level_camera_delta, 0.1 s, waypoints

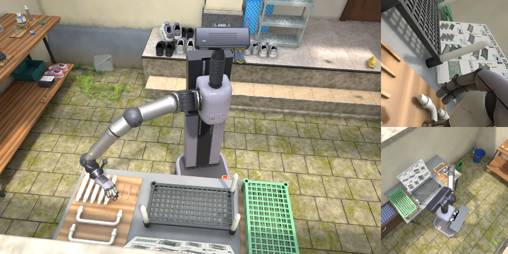R -351 1120 573, 7 92 -39, 83 -27 -49, 33, tips 13 16 105, 20 62 105, 5 63 106, -8 34 55. Base. Camera 1196, 1 74 67, 100 -2 0

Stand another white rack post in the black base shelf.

R484499512490485515501t500500500i500500500m500501500r500500500 B500501500
